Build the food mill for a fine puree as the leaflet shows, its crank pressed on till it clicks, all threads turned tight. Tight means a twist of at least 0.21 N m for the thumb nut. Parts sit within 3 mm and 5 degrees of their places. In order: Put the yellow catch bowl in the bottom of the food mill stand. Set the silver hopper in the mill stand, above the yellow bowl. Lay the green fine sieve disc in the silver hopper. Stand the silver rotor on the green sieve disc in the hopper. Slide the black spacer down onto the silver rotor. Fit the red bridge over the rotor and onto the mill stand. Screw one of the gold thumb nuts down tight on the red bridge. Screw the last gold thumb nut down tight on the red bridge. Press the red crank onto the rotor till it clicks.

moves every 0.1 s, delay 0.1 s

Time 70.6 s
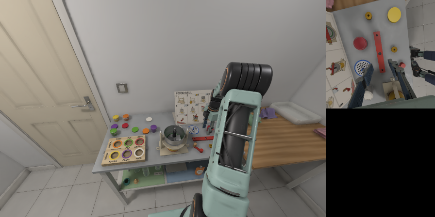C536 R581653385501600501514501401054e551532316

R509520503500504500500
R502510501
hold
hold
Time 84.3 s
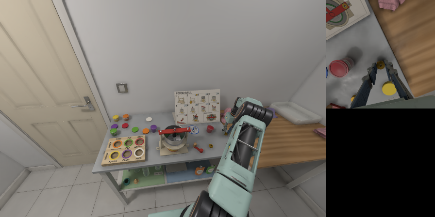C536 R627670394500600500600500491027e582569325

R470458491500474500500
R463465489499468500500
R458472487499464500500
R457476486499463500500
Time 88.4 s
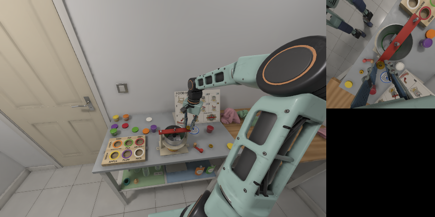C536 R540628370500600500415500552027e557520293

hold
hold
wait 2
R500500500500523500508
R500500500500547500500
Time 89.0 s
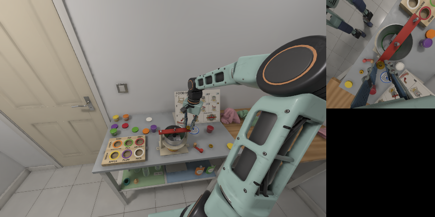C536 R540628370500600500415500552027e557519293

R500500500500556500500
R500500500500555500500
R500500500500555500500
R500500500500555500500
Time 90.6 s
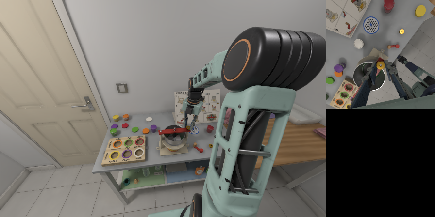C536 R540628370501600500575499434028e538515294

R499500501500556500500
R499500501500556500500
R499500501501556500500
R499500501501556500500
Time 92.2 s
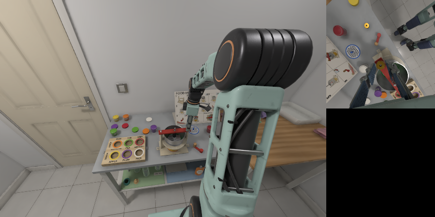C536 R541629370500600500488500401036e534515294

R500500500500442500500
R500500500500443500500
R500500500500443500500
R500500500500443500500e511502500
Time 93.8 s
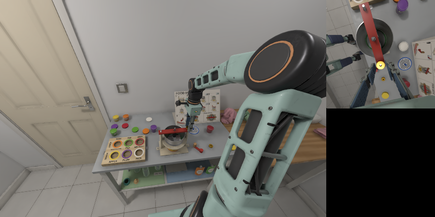C536 R541629370500600500478500598036e551518293

R500500500500442500500
R500500500500451500490
R500500500500492500500e505502500
R500500500500535500500
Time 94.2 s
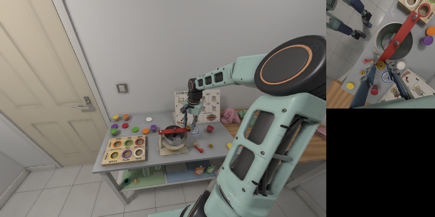C536 R541629370500600500413500550034e557519293

R501500500500556500500
R501500500500560500500
R501500500500560500497
R501500500500560500497
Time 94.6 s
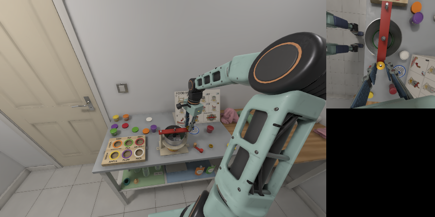C536 R541629370500600500464500593028e552518293

R501500500499559499497
R501500500499560499497
R501500500500560500500
R501500500500558500497
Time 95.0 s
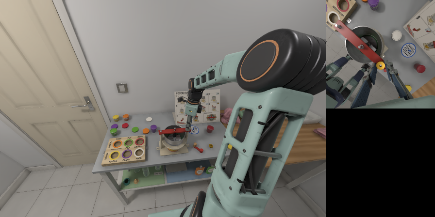C536 R541629370500600500552500586028e546516293

R501500500500559500497
R501500500499559499497e493499500
R501500500499560499497
R501500500500560500500
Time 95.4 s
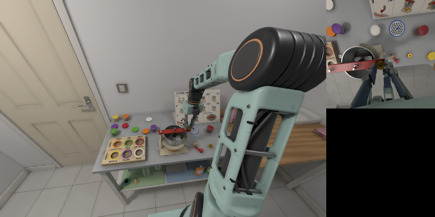C536 R541629370500600500599500515028e542516293

R501500500500560500500
R501500500500560500500
R501500500500559499500
R501500500500560499500
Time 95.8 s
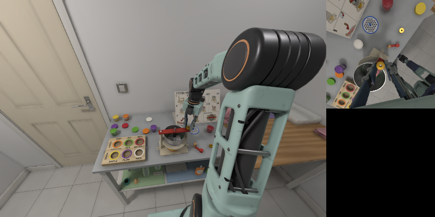C536 R541629370499600500573500432028e538515294

R501500500500559500500
R501500500500560500500
R501500500500559500500
R501500500499558500500
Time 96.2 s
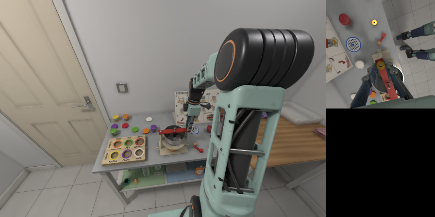C536 R541629370500600500491500400028e534515294

R501500500499559500500e495500501
R500500500499556499500
R500500500500535499500
hold
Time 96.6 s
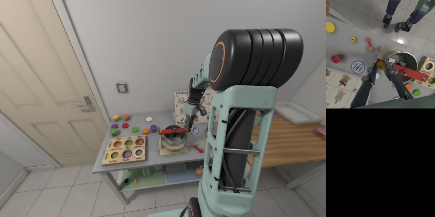C536 R541629370500600500419500442028e531515294

R501500500500502500500
hold
R501500500500496500510
R500500500500475500508
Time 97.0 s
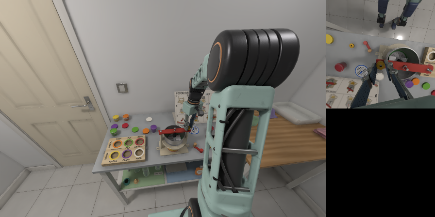C536 R541629370500600500413500451028e531515295

R500500500500453500500
R500500500500443500500
R500500500500440500500
R499500500500441500500
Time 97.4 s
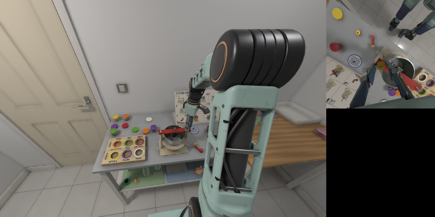C536 R541629370500600500455500411036e533515294

R500500500500440500500
R500500500500442500500e511500499
R500500500500441501500
R500500500500441501500
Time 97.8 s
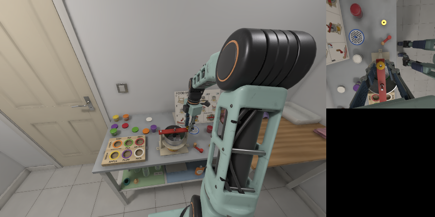C536 R541629370501600500541499409036e536515294

R500501500500441500500
R500501499500441500500
R500500500500441500500
R500499500500442500500
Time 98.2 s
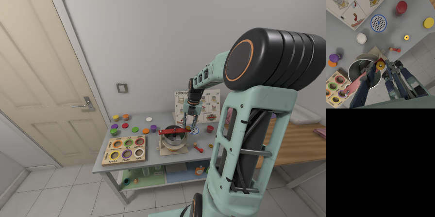C536 R541629370500600500597500476036e540516294

R500500500500441500500
R500500500500441500500
R501500500500442500500e513502499
R500500500500441500500
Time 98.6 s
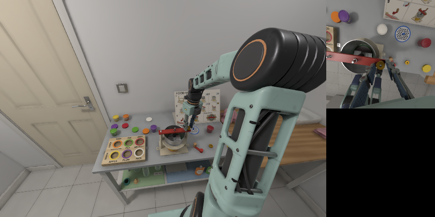C536 R541629370500600500580500560036e544516293

R500500500500441501500
R500500500500441501500
R501500500500441500500
R500500500500442500500
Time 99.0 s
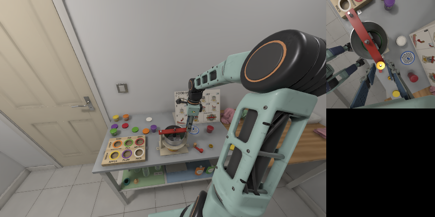C536 R541629370500600500503500600036e549517293

R500500500500442500500e517505500
R500500500500442500500
R500501500500449500489
R500500500500491500500
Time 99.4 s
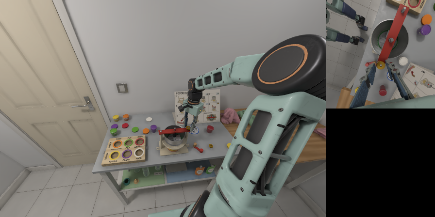C536 R541629370500600499424501565036e556519293

R500500499500535500500
R500500500500555500500
R501500500500560500500
R501500500500560500500
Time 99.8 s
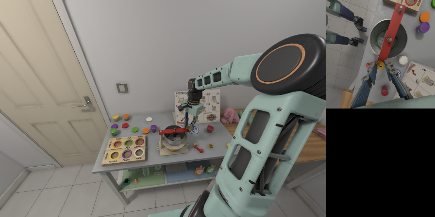C536 R541629370500600500445500583028e554518293

R501500500500559499497
R501500500500559499497
R500500500500560500500
R500500500500558500500
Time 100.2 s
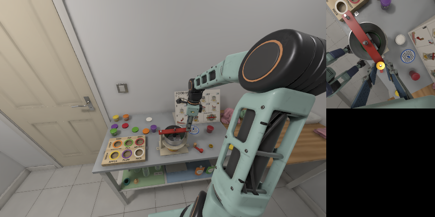C536 R541629370500600500532500595028e547517293

R500500500499559500497e493499501
R500500500499559500497
R501500500500560500497
R500500500500560499497
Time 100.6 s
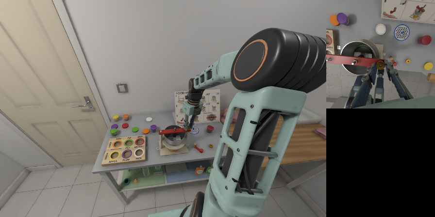C536 R541629370500600500594500535028e543516294

R500500500500560500497
R501500500500559500500
R501500500500560500500
R501500500500559500500
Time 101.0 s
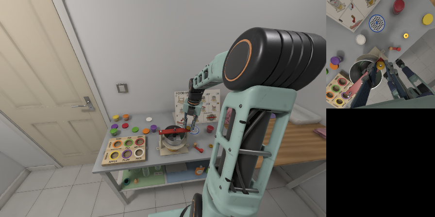C536 R541629370500600500586500449028e539515294

R501500500500559500497
R501500500499559500500
R501500500499558500500
R500500500500559499500e495500500
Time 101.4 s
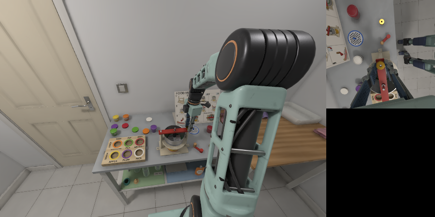C536 R541629370499600500514500401028e535515294

R500500500500560499500
R500500500500559500500
R499500500500555500500
R499500501500534500500
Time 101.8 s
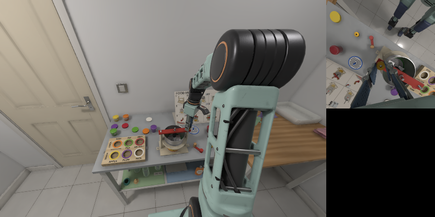C536 R541629370500600500431500428028e532515294

R500500501500512500500
hold
hold
R500500501500474500508
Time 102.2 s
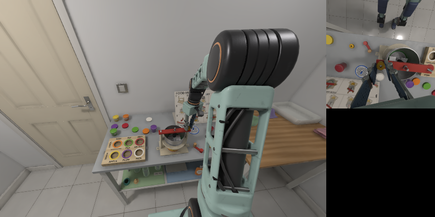C536 R541629370500600500412500452028e531515295

R500500501500449500500
R500500501500441500500
R500500499500442500500
R500500499500440500500
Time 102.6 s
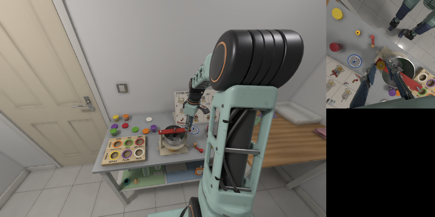C536 R541629370500600499454500411036e533515295

R500500500500441500500
R500500500500441501500
R500500500500441501500e512500499
R500500500500441500500
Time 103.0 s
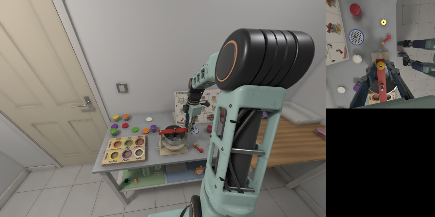C536 R541629370500600500541500409036e536515294

R500500500500441500500
R500500500500441500500
R501500500500441500500
R500500499500441500500
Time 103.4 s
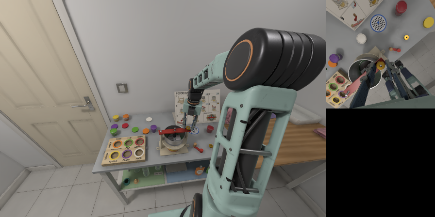C536 R541629370500600500597500475036e540516294

R500500500500441500500
R500500500500441500500
R500500500500441500500e513503499
R500500500500441501500
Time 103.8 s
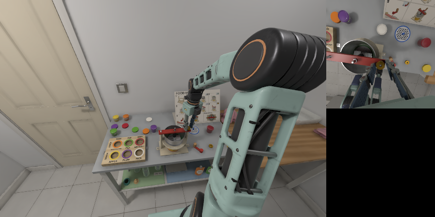C536 R541629370501600500580500560036e543516294

R500500500500442501500
R500500500500440500500
R500500500500441500500
R500500500500442500500
